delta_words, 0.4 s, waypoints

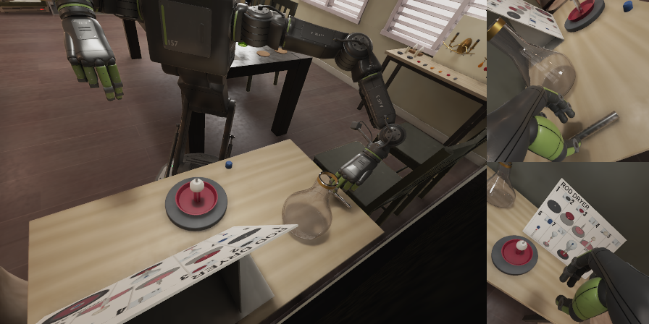R -260 291 470, -1 100 0, 54 1 -84, 19, tips 15 30 124, 24 64 125, 6 64 125, -10 40 66, -21 39 59. L 404 567 483, -2 100 1, 81 1 59, 30, tips 15 -24 124, 24 -69 125, 6 -69 125, -10 -40 66, -21 -40 59. Base. Camera 1379, 10 71 70, 99 -13 0

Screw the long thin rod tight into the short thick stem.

R left 1 open 1t500500500i500500500m500499500r500500500l501500500 L right 3 down 11 near 1 ccw 1 open 1t500500500i500501500m500500500r500500499l500500500 B500500500
